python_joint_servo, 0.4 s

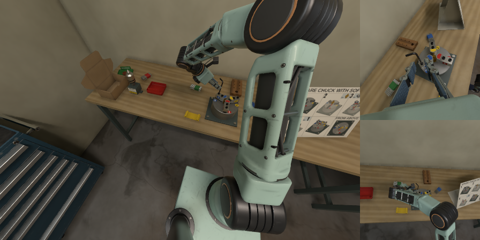R joints -13 36 28 99 -69 70 127, 576 125 1047, 44 -56 -70, -79 -62 -1, 30. Torso joints 393. Base. Camera -13 156 1517, 52 17 -84, 31 -95 0
arm.servo_j([-0.224, 0.625, 0.488, 1.731, -1.205, 1.225, 2.225])
arm.gripper.move(0.030)
torso.move(0.393)
base.move(0.000, 0.000, 0.000)

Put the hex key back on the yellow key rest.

arm.servo_j([-0.215, 0.641, 0.478, 1.727, -1.217, 1.209, 2.223])
